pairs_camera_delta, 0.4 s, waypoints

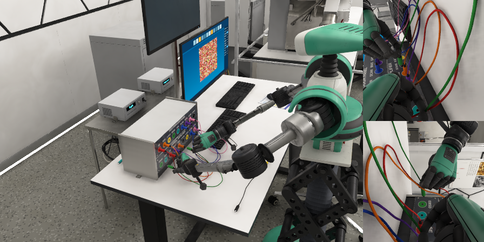R 58 153 1721, -77 44 46, -41 21 -89, 0, tips 18 39 107, 19 52 108, 7 45 63, -10 43 56, -22 42 51. L -31 231 1610, -72 34 61, -47 41 -78, 0, tips 17 -39 107, 19 -52 108, 6 -45 64, -10 -42 58, -22 -41 52. Base. Camera 1031, -6 -88 -48

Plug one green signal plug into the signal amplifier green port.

R: position x=-19 y=-3 z=+9 rotation rx=-0.4 ry=-1.0 rz=-0.3 thumb thumb_x=+0 thumb_y=+5 thumb_z=-3 index index_x=+1 index_y=-5 index_z=-3 middle middle_x=+0 middle_y=-1 middle_z=+1 ring ring_x=+0 ring_y=-1 ring_z=+0 little little_x=+1 little_y=-1 little_z=+0 | L: position x=-11 y=-2 z=+6 rotation rx=+0.0 ry=+0.6 rz=+0.2 thumb thumb_x=+1 thumb_y=-5 thumb_z=-3 index index_x=+1 index_y=+5 index_z=-3 middle middle_x=+0 middle_y=+0 middle_z=+0 ring ring_x=+0 ring_y=+0 ring_z=-1 little little_x=+0 little_y=+0 little_z=+0 | base forward=+0 left=+0 turn_left=+0.0
